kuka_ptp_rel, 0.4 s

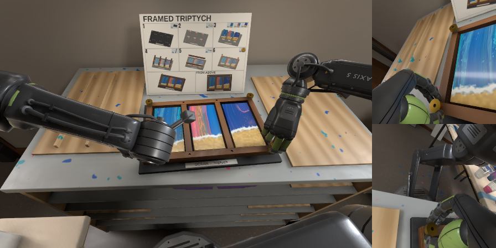R joints 113 77 -124 105 -54 93 65, 303 -361 54, -1 -1 -100, -75 66 0, 19, tips 15 30 124, 24 63 125, 7 64 125, -10 40 61, -20 39 55. L joints 103 9 -109 123 68 -98 142, 372 22 54, 0 0 -100, -88 -47 -1, 17, tips 16 -31 124, 24 -62 125, 6 -65 125, -10 -40 61, -21 -39 55. Torso joints 381. Base. Head -16 50. Camera 97 -23 495, 62 -17 -77, -27 -96 0

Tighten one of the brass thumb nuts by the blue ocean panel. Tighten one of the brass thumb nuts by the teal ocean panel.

R: PTP_REL {A1 1.99, A2 16.06, A3 2.85, A4 6.98, A5 -3.60, A6 -16.06, A7 34.32}
R: GRIP(3.7)
R: SET_thumb({thumb_x 0.0, thumb_y 3.2, thumb_z -1.2})
R: SET_index({index_x 0.1, index_y -1.0, index_z -0.3})
R: SET_ring({ring_x 0.2, ring_y 0.8, ring_z -3.2})
R: SET_little({little_x -1.1, little_y 1.6, little_z -2.7})
L: PTP_REL {A1 4.45, A2 14.48, A3 -6.79, A4 8.84, A5 -17.55, A6 28.41, A7 -37.74}
L: GRIP(2.0)
L: SET_thumb({thumb_x -0.8, thumb_y 2.1, thumb_z 0.0})
L: SET_index({index_x 0.1, index_y -1.5, index_z 1.0})
L: SET_middle({middle_x -0.8, middle_y -0.6, middle_z 0.4})
L: SET_ring({ring_x 0.2, ring_y -0.7, ring_z -3.8})
L: SET_little({little_x -0.6, little_y -0.1, little_z -1.3})
